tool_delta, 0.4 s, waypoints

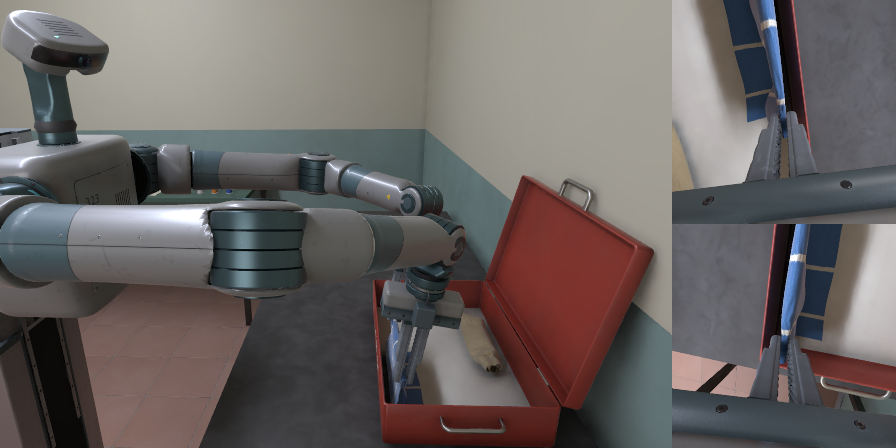R 115 509 690, -17 99 2, 98 17 -4, 10. L 125 509 901, -18 98 -1, -98 -18 5, 9. Base. Camera 625, 0 31 95, 100 1 0

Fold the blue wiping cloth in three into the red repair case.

R496517471494499500496 L504482472506500500497 B500500500
